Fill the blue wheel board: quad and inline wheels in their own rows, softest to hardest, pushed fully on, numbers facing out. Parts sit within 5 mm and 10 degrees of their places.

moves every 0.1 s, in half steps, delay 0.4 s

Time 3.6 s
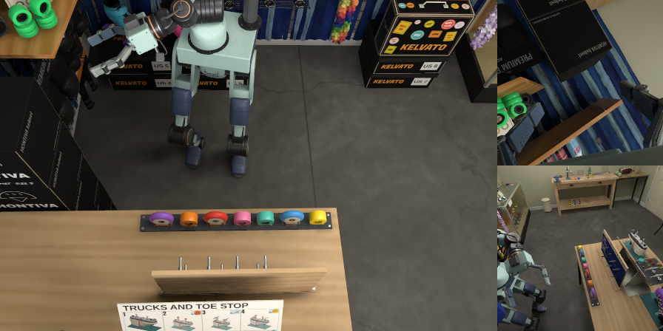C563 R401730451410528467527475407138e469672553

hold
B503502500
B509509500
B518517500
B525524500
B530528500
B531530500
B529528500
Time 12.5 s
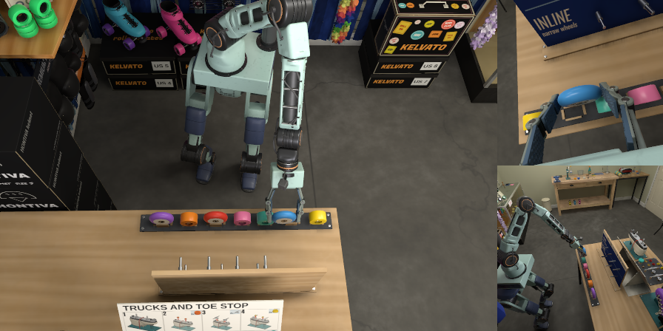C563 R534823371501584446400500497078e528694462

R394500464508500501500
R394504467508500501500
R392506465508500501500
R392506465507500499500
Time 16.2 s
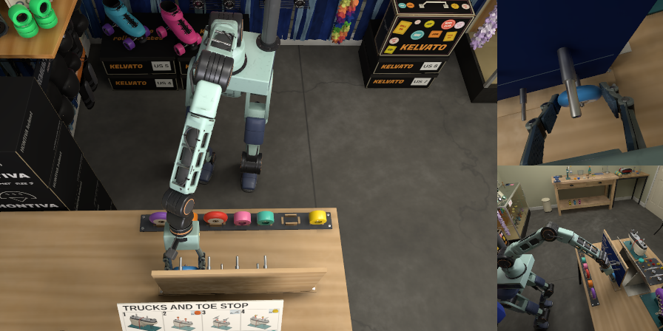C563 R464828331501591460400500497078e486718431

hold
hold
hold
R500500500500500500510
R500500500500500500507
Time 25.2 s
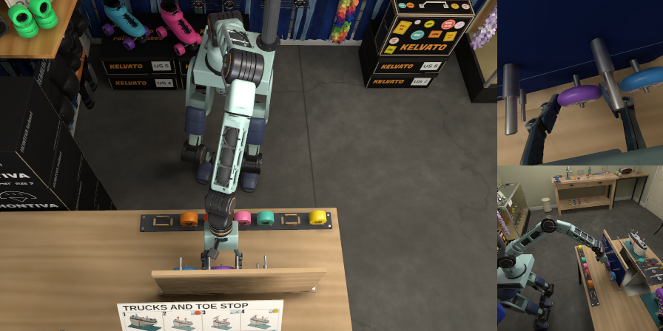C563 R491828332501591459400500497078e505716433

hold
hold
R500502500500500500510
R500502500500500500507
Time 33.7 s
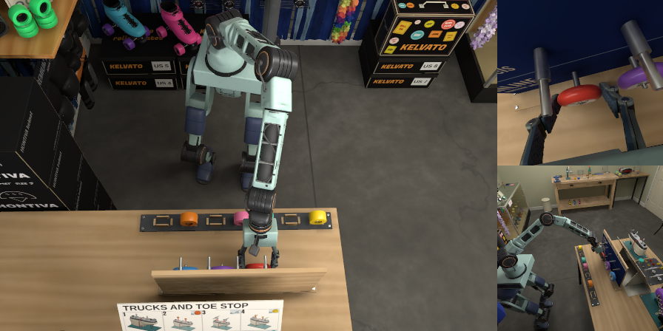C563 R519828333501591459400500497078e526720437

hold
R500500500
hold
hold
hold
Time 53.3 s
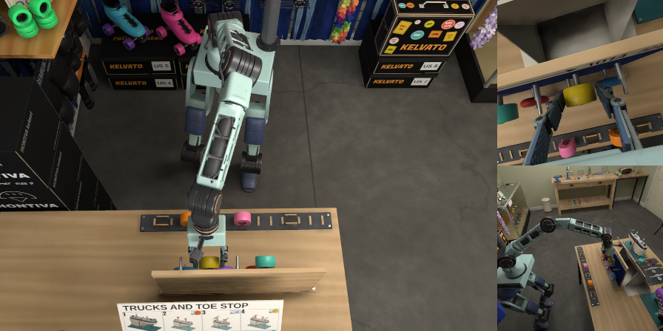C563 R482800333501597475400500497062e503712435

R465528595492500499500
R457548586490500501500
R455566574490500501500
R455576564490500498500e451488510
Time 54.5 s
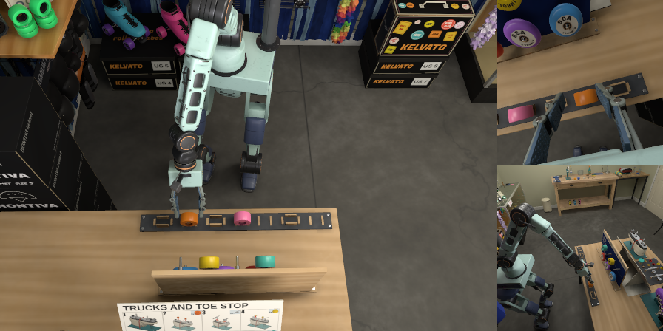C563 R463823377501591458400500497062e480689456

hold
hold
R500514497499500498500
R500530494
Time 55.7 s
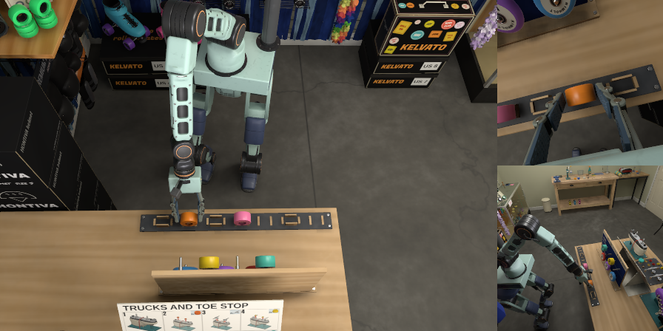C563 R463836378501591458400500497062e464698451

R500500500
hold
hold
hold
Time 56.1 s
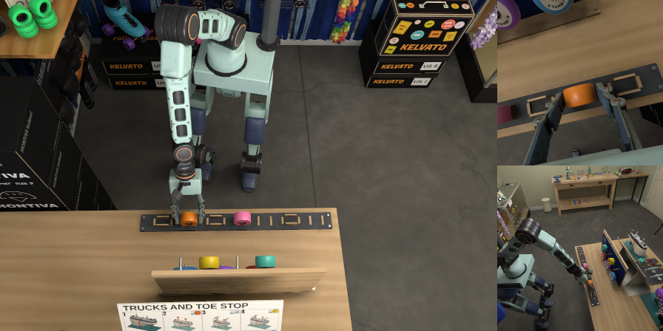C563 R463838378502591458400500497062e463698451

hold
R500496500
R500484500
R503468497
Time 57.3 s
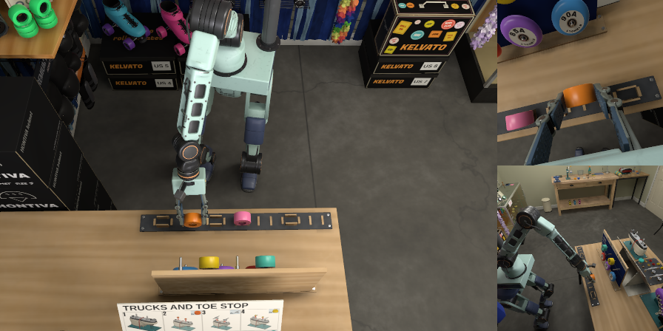C563 R470822369502591460400501497055e494692452

R572450455510500499500
R571454453508500501500
R564464449507500499500
R553474445504500499500
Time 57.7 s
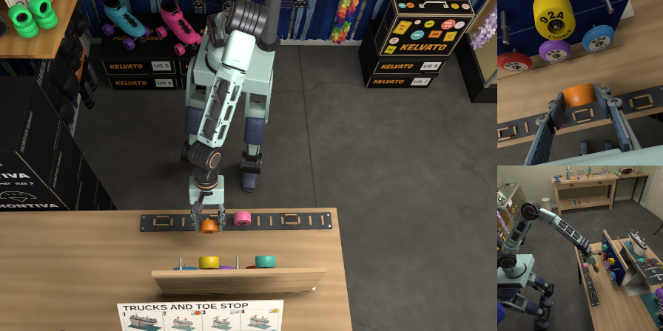C563 R485809359501595467400500497055e510695451

R531488450
R513498463
R503502482
R500500494
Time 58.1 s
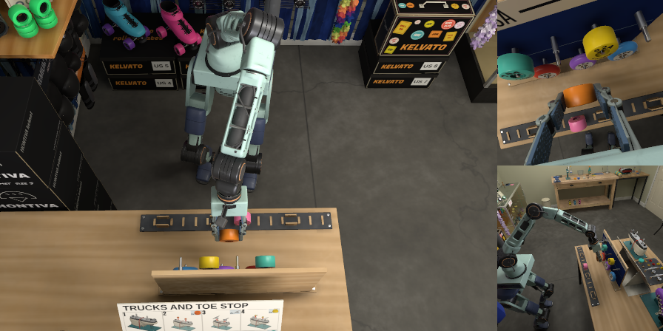C563 R499800348500597474400500497055e516702446

hold
hold
hold
R502500496
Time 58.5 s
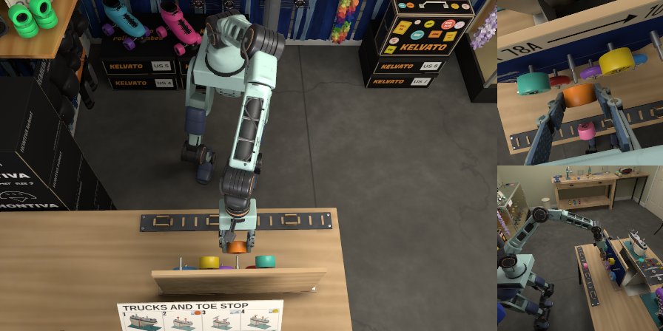C563 R502800342501597474400500497055e516706443

R502500490
R501502489
R501500489
R501500489
R500502487
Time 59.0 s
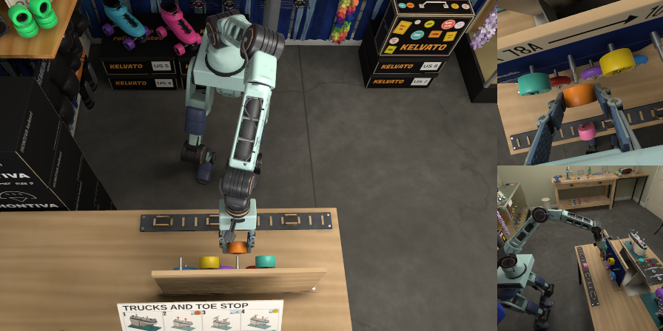C563 R502799341501597474400500497055e516707442

R499502490
R499500490
R501500489
R501502489
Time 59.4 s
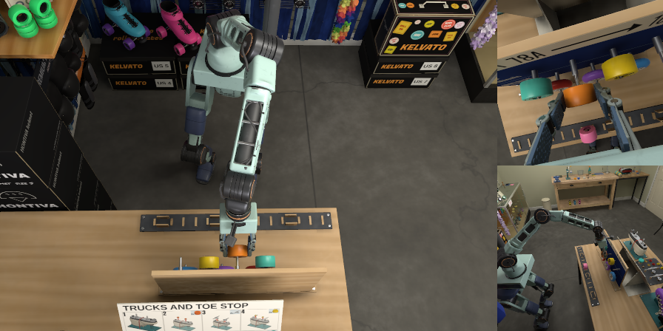C563 R503800339501597474400500497055e516709441

R501502489
R499502490
R499502490
R499502490
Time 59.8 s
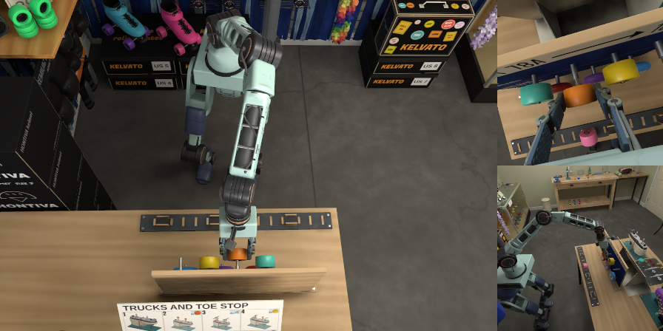C563 R502800336501597474400500497055e515711438

R501502489
R501502489
R501502489
R499502490
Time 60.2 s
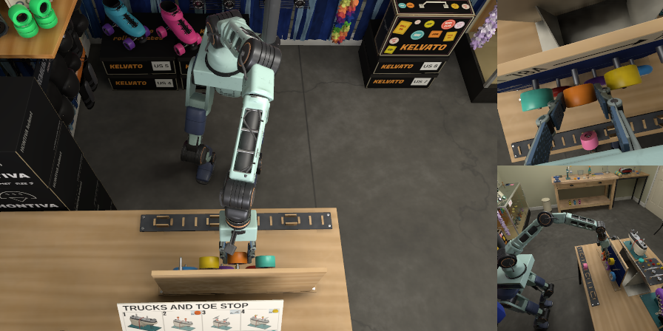C563 R502801334501597474400500497055e514714437

hold
hold
R500500500500500500500
hold
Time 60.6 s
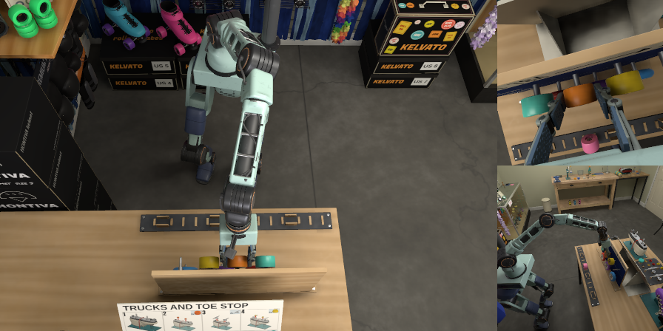C563 R503801332501597474400500497055e513716435

hold
hold
R499502498500500500510
R499502498500500500507
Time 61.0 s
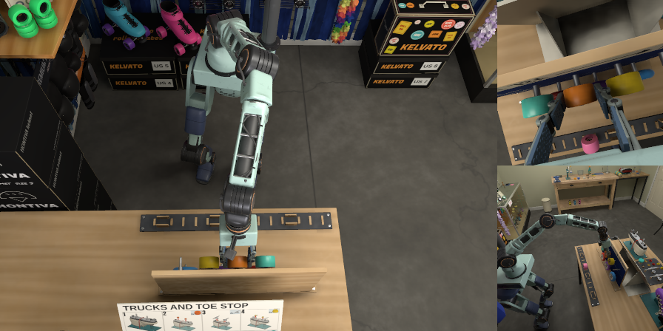C563 R503801332501597474400500497055e513716435

hold
hold
R501498502
R501492510
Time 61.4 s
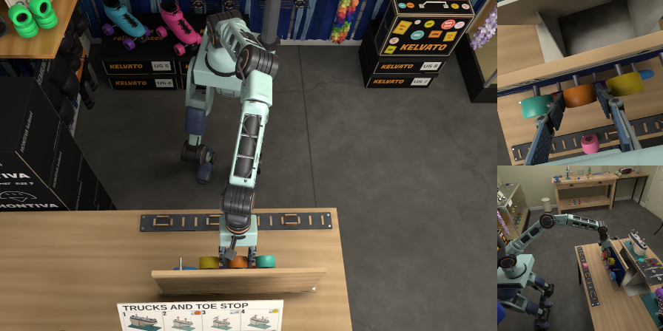C563 R502802331501597474400500497062e513716435

R499486524
R499482548
R501482572497500500500
R505494590494500500500
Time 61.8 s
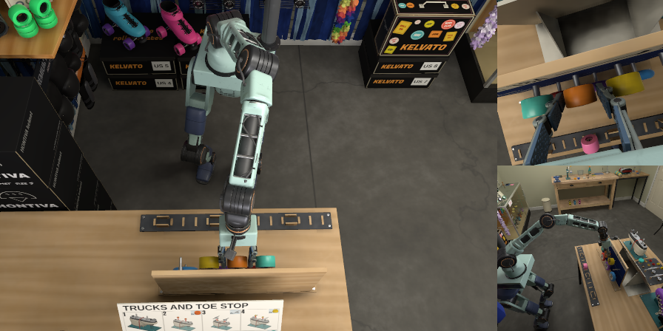C563 R503801332501597475400500497062e513715436

R506514597493500501500
R508534593493500501500
R508546590490500501500
R508556584489500499500
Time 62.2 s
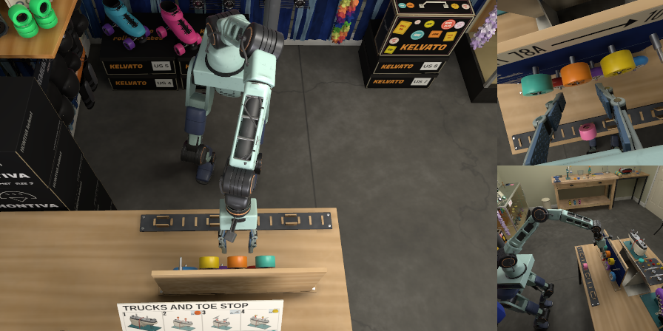C563 R503798346501596471400500497062e516701448

R510566580489500499500
R507570567492500499500
R505570556494500500500
R504562541497500500500
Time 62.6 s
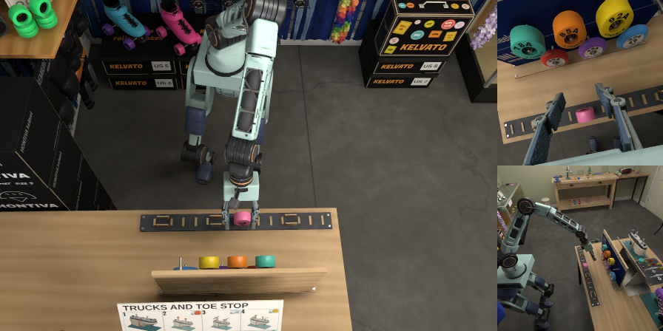C563 R505807366501593463400500497062e515689461

R502544524
R502524512500500500500
hold
hold
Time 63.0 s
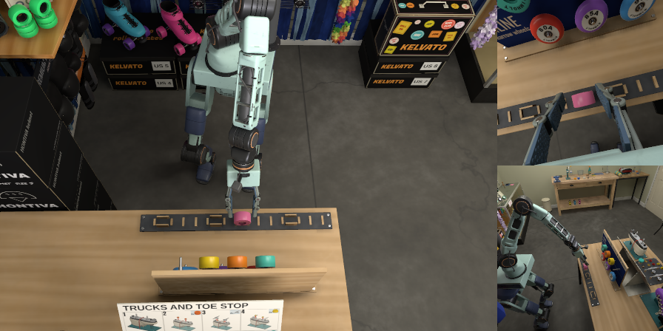C563 R507822378501591458400500497062e509688460

hold
hold
hold
hold
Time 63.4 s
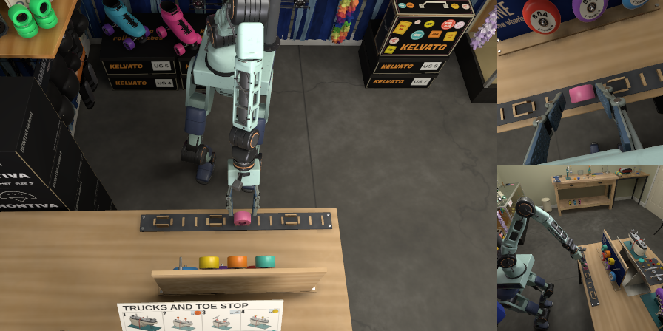C563 R507825380501591458400500497062e507688459

R500514497
R499528496
R498544494
R500550494
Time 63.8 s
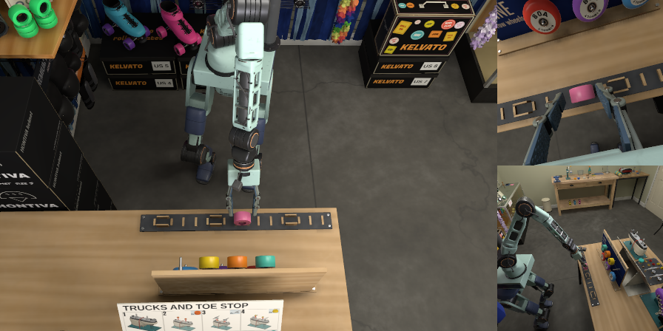C563 R507825380501591458400500497062e507688459

R500544497
R500530500
R500516500
hold
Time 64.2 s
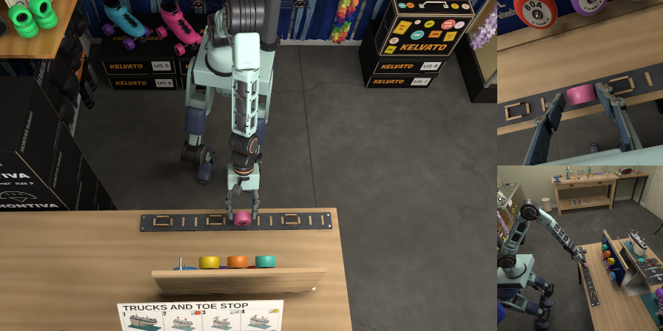C563 R507834379501591458400500497062e503693451

hold
R500500500500500500481
hold
hold
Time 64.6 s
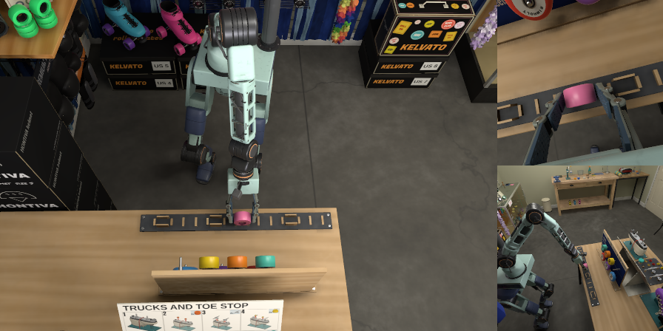C563 R507838379501591458400500497062e501696448

hold
hold
hold
R498498501
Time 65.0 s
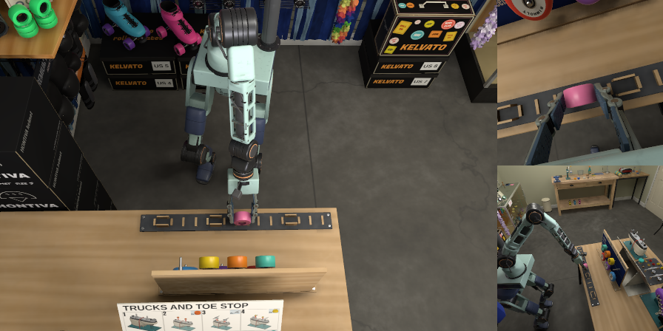C563 R507838379501591458400500497056e501696448

R500482500
R496464495
R482446479
R466434460
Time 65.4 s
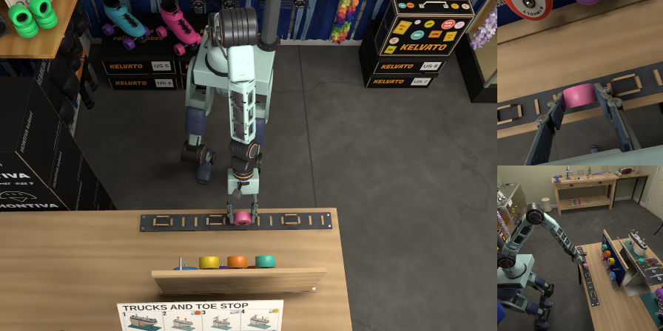C563 R507838379501591458400500497055e500696448

R452432449504500499500e531490521
R441436445507500502500e525500508
R434438446508500501500e509506495
R425444451510502502500e494510484
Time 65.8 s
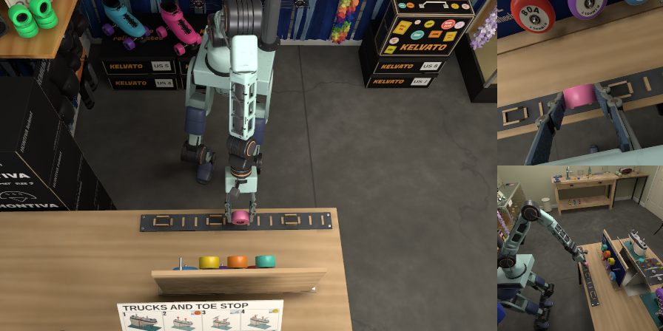C563 R503827374501591458400500497055e504691454

R422446451510500502500e482516476
R420450452511500501500e477522470
R420454452510500499500
R422456451508500501500
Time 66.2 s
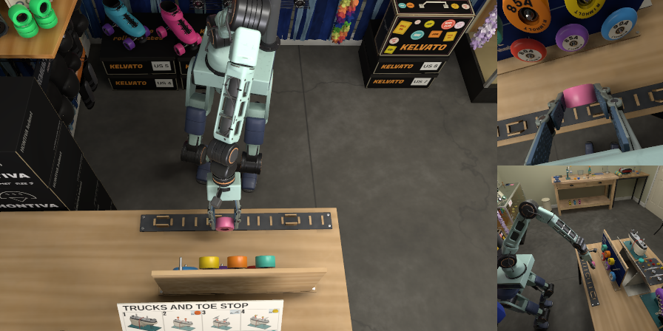C563 R489813363501593464400500497055e507692453

R428462446506500500500
R441472442503500500500
R463486447
R485498458
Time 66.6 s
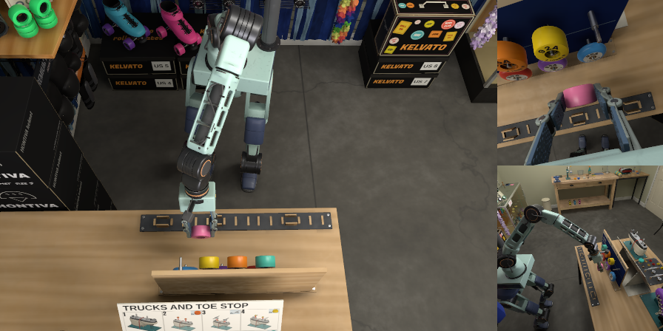C563 R471803352501596472400500497055e500698446

R498500476498500501500
hold
hold
hold
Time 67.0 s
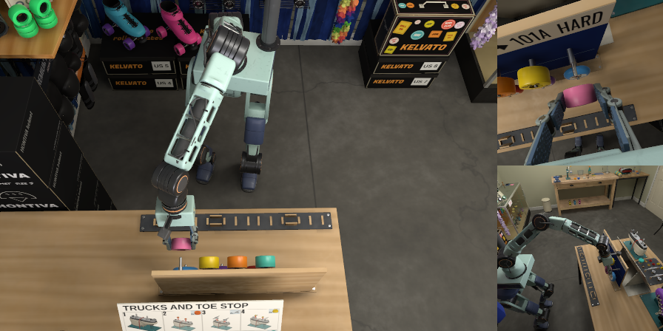C563 R462799341501597474400500497055e494707438

R502500499
R502502496
R501502492
R501502489
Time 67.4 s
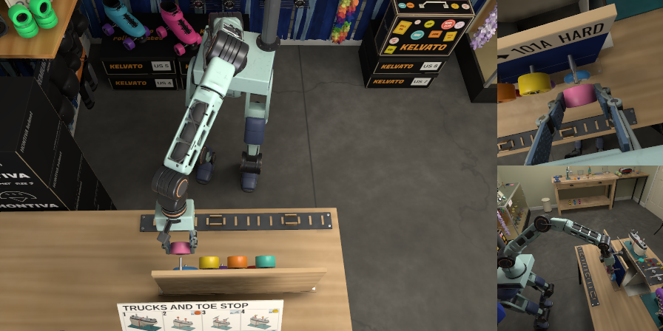C563 R462799341501597474400500497055e494708437

R501502489
R501502489
R501500489
R501500489
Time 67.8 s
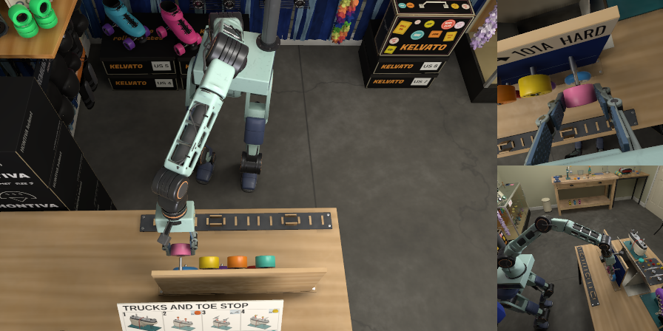C563 R462800339501597474400500497055e493709436

R501502489
R501502489
R501502489
R501502489
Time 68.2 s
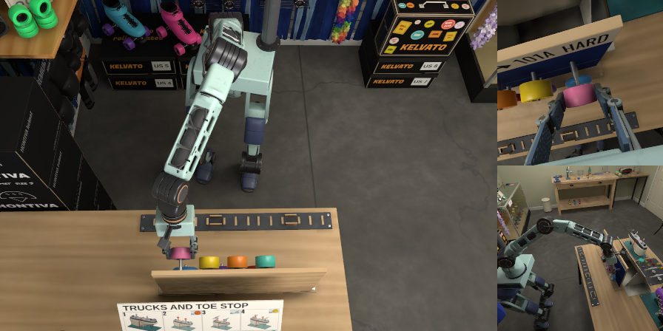C563 R463800337501597474400500497055e493712434

R501502489
R501502489
R501502492
R501502489
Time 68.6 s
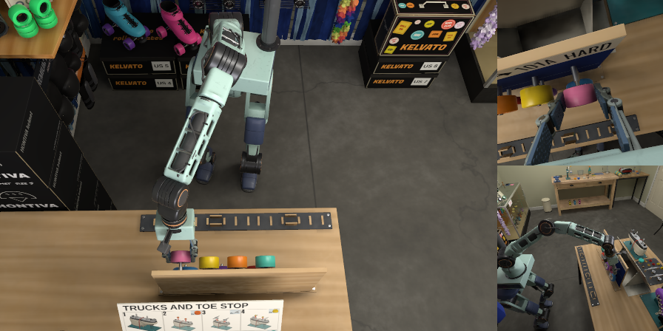C563 R463801334501597474400500497055e492714433

R501502489
R501502489
R501502492
R502502493
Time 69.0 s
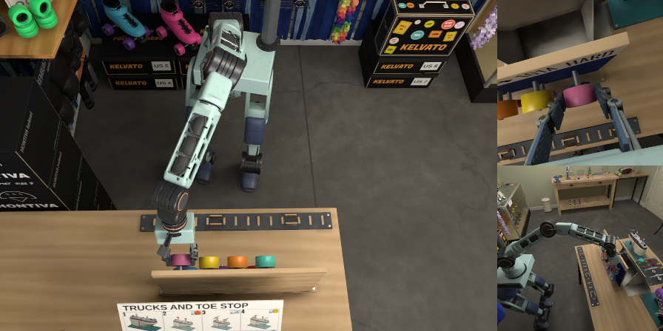C563 R463801332501597474400500497055e491717431

hold
hold
R500500500
hold
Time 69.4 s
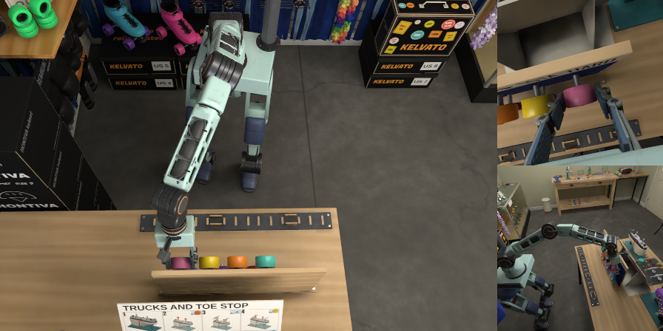C563 R463801330501597474400500497055e490719430

hold
hold
R502502499500500500510
R502502499500500500507
hold
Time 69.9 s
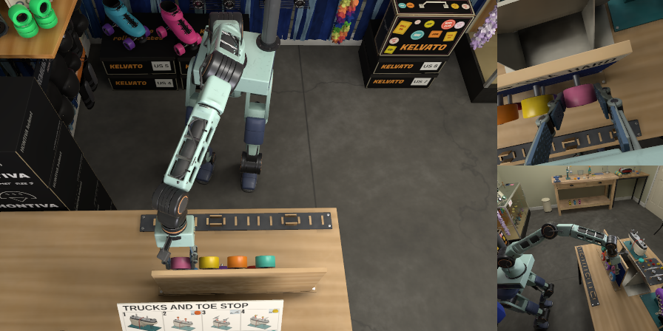C563 R463801330501597474400500497055e491718430

hold
R498498501
R499494508
R498488520
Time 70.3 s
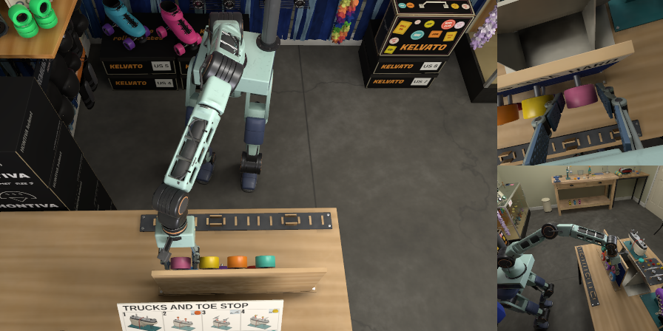C563 R463802330501597474400500497063e491719430

R498474538
R498462557497500500500
R497450568493500501500
R497444571489500499540
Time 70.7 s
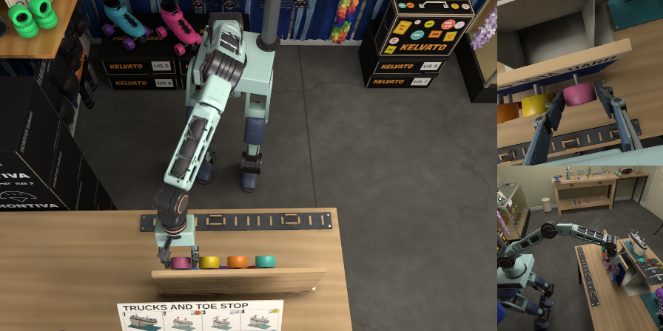C563 R463800332501597474400500497063e491716432

R497442565489500499540
R499444558489500499540
R499456545493502501540
R497468531497500500500
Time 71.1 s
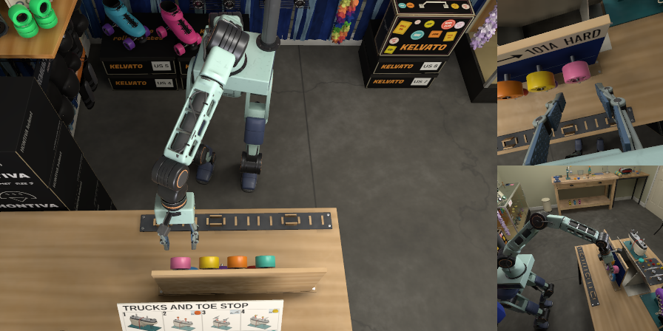C563 R462790346501595468400500497063e494698446

R500484513
hold
hold
R500502500
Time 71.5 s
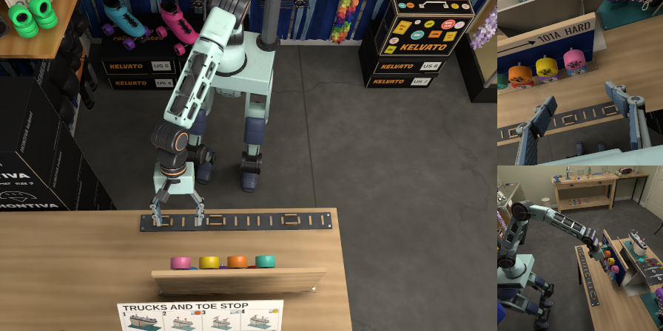C563 R462780356501592462400500497110e495687459

hold
hold
R500500500
hold
